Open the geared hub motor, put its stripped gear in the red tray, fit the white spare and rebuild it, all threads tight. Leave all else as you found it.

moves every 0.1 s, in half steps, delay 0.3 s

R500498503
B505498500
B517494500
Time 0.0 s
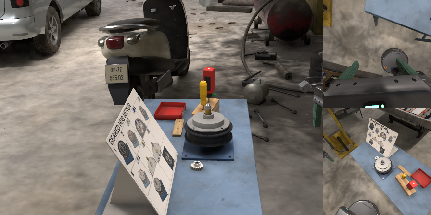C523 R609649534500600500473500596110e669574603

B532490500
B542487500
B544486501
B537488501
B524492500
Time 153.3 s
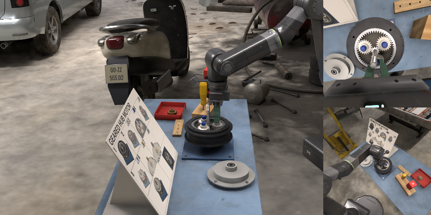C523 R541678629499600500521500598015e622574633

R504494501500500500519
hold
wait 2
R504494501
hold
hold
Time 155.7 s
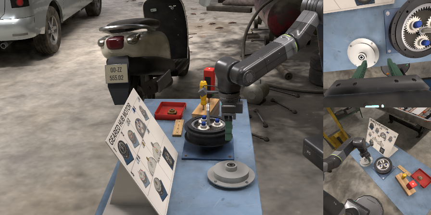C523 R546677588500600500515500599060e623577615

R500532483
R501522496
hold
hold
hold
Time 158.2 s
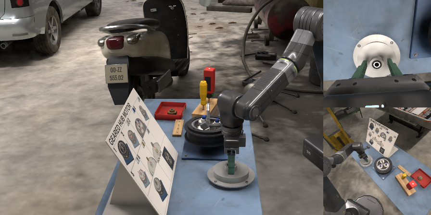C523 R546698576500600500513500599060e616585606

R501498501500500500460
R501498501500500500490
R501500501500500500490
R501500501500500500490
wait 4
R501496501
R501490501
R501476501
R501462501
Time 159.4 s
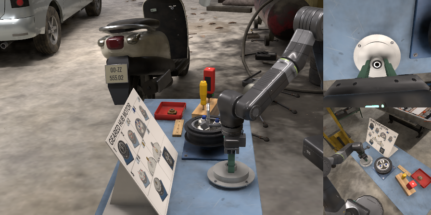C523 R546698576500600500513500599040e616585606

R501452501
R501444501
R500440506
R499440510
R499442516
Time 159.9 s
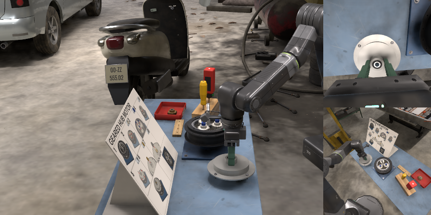C523 R546689575500600500513500599040e618583608

R496442521
R496446527
R493446530
R492450534
R492452537
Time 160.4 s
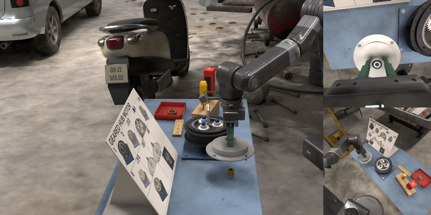C523 R545672580500600500513500599040e624578614

R492454540
R492454543
R492456543
R492456543
R492456543
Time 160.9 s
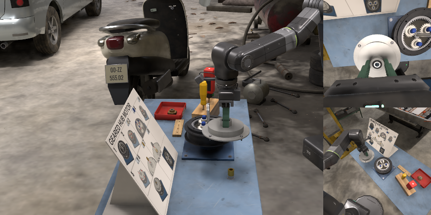C523 R543660590500600500513500599040e627575620

R491458544
R491462544
R491468547
R490476551
R490486554
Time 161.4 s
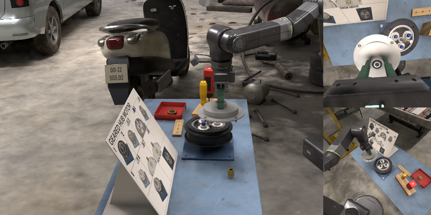C523 R540650601500600500513500599040e628573624

R488492555
R488496558
R488496558
R487498557
R490504551
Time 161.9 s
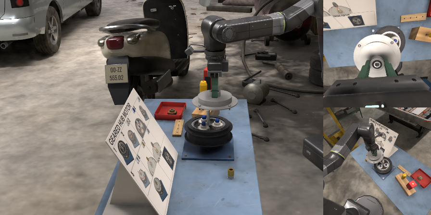C523 R537646615500600500513500599040e627572629

R491512544
R495522531500500500500
R499534518
R500538508
R503532503
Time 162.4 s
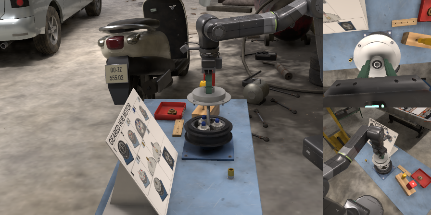C523 R533648629500600500513500599040e625573634

R503522500
R503510500
R503504500
hold
hold
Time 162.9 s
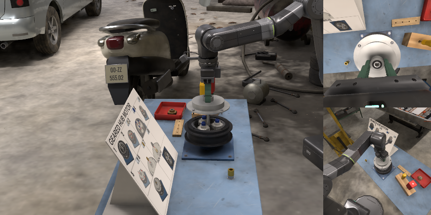C523 R533657631500600500513500599040e622574634

hold
hold
hold
R501496499
hold
R504496499
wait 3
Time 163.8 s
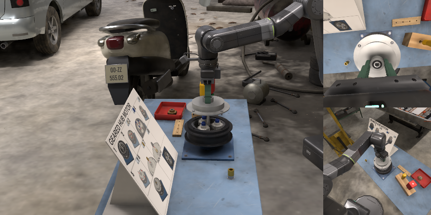C523 R533658630500600500513500599040e622574634

R501498501
R501500501
R503506500
R503512500
R501516499
R503518500
R501520501
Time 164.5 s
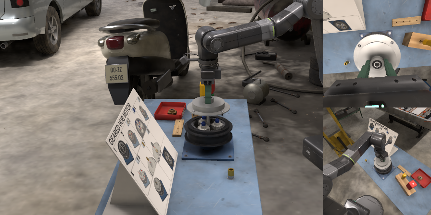C523 R533659630500600500513500599040e622574634

R501518501
R500514500
R500508500
R504502499
hold
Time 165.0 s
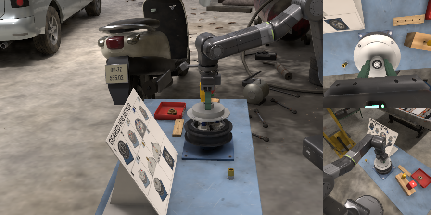C523 R533665630500600500513500599040e620575633

R504500501
R503498506
R501500504
R503504503
R503504500
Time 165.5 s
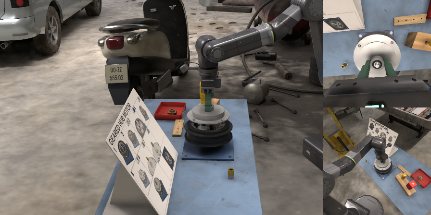C523 R533666630500600500513500599040e620575633

R501504496
R503504497
R503506500
hold
hold
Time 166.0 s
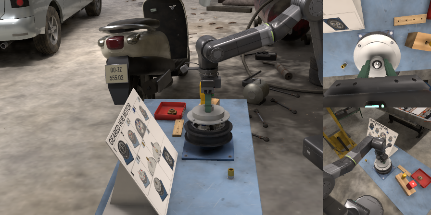C523 R533667630500600500513500599040e619576633

hold
hold
R501502501
R500508500
R500514500
R501516499
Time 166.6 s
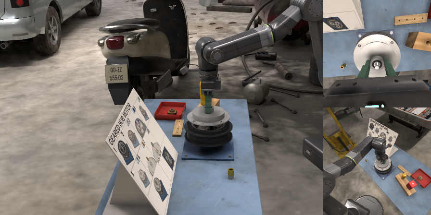C523 R533668630500600500513500599040e619576633

R503512500
R503506500
hold
R501498501
hold
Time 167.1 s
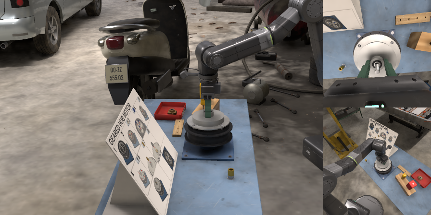C523 R533672630500600500513500599040e618576633

hold
R501500499
R501504499
R503506500
R503504500
hold
R501498501
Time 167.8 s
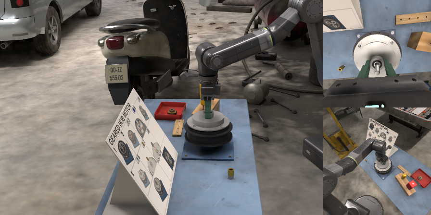C523 R533674630500600500513500599040e617577633

hold
hold
R501500499500500500520
hold
hold
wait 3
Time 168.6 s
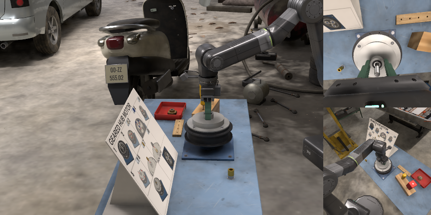C523 R533674630500600500513500599040e617577633

hold
hold
R501488501
R501474501
R503452500
R503436503
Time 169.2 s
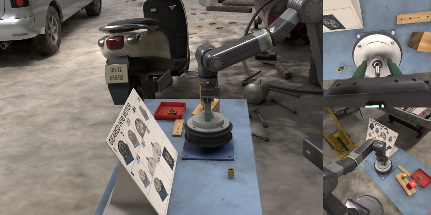C523 R533674630500600500513500599060e617577632

R503430514500502500500
R506434531500504500510
R508448555500504500500
R510462576500506500500
R512474592500508500500
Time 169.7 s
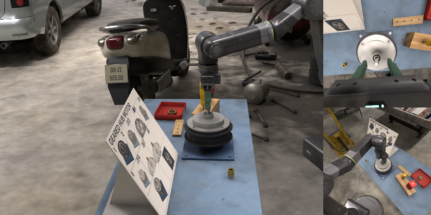C523 R533661632500600500513500599060e621575634

R512478597500510500500
R512478600500510500500
R513478599500510500500
R513480599501510499500
R513482599503510500500
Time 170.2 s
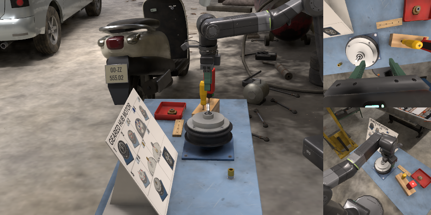C523 R535650655500600499521501598070e625572644

R513486599501508501500
R513490599500508500500
R513494599500510500500
R512500595501510499500
R510504576503508500500
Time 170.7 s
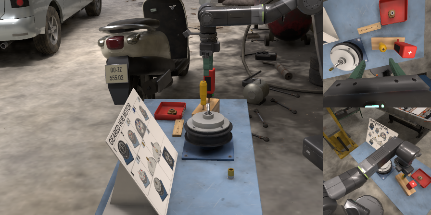C523 R538646683500600499529501596070e624573653

R507506554501506501500
R506508528
R504506510
hold
R503500497
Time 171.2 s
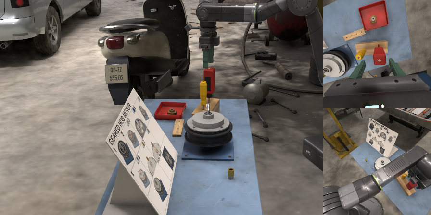C523 R540647704500600499536501593070e621576660

hold
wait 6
R503498497
hold
hold
hold
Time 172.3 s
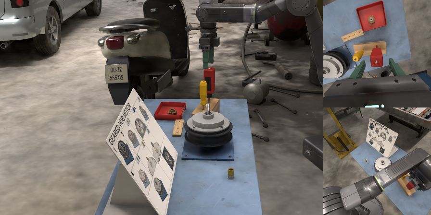C523 R540648705500600500536500593070e620576660

R506504497
R507514496501500501500
R506530494
R506548494500500503500
R503564497
R503568500
R501558499
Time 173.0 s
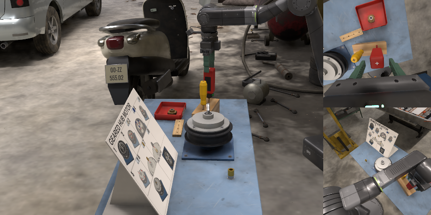C523 R541653704499600500536500593070e621575660

R503544497
R503526497
R503510500
R503502500
hold
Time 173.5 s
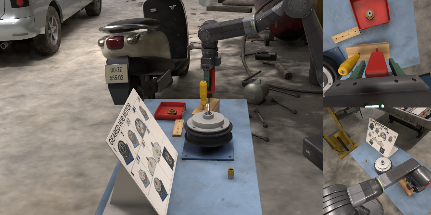C523 R541669704499600500536500593070e617578661

R503498497500500500460
R503498497500500500460
R501498499501500501460
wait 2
R503498497500500500460
R503498497500500500490
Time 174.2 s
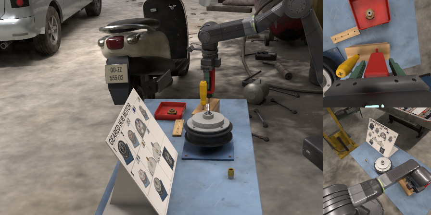C523 R541670704498600500536500593070e617578661

R503498497500500500490
R503498497499500499490
hold
hold
hold
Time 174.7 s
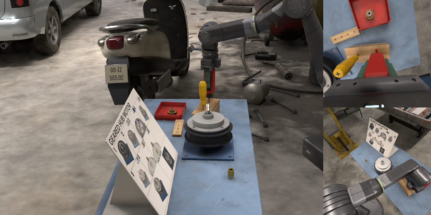C523 R541670704498600501536500593042e617577661

hold
R504488499
R504474499
R506454497
R504436496
R504426496
R504426496
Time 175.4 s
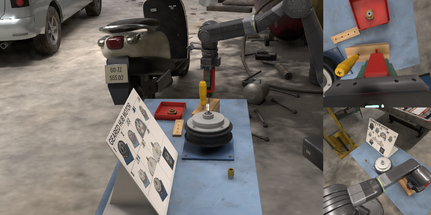C523 R541668704499600501536500593042e618577661

R505426486
R505430472
R506442445
R508456422
R511470405
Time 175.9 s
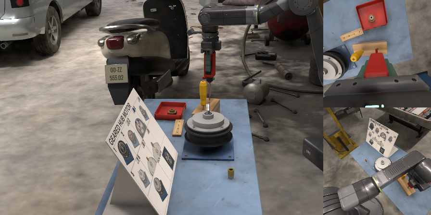C523 R542648702499600500536500593042e624574658

R511478397499500499500
R514484394
R512486392
R511484394
R512486395
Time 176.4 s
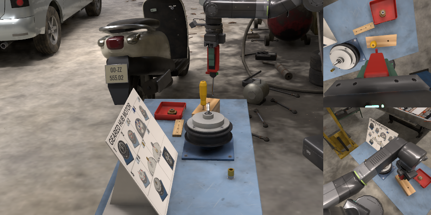C523 R543639681499600500536500593042e631570650

R512488398
R510494406
R509506431
R506516456
R504518479
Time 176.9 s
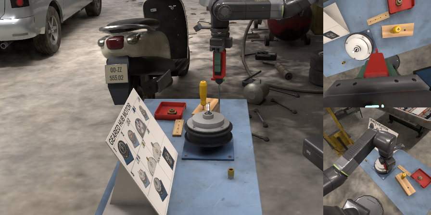C523 R546636649500600500536500593042e639567641

R501514493
R501506501
hold
hold
hold
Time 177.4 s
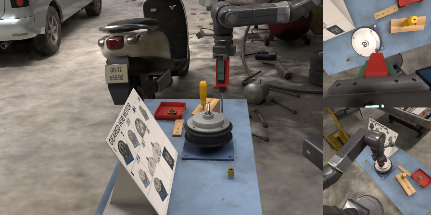C523 R547640641500600500536500593042e639568639

hold
hold
R501498501
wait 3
R504500501
R504504501
R503510500
R503512500
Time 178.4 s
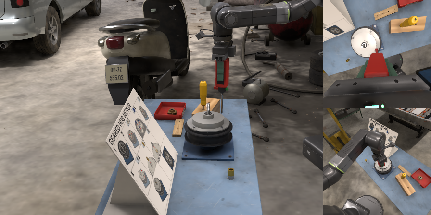C523 R547641641500600500536500593042e639568639

hold
hold
hold
R503504500
R503508500
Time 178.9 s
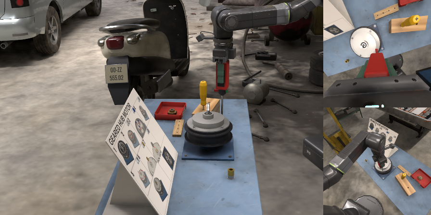C523 R547643641499600500536500593042e638568639

R501510499
R500514500
hold
hold
hold
R501514499
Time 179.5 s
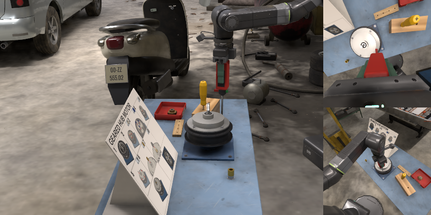C523 R547643641499600500536501593042e638568639

hold
hold
R500516500
hold
hold
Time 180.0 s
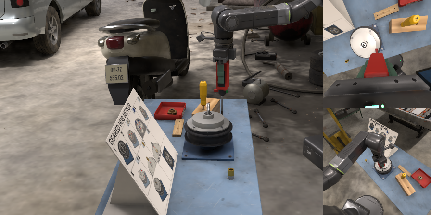C523 R547643641499600500536500593042e638568639

hold
hold
hold
hold
R501516499
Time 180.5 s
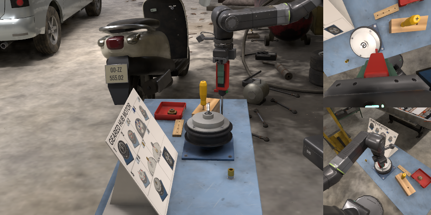C523 R547643641499600500536500593042e638568639

hold
hold
hold
hold
hold
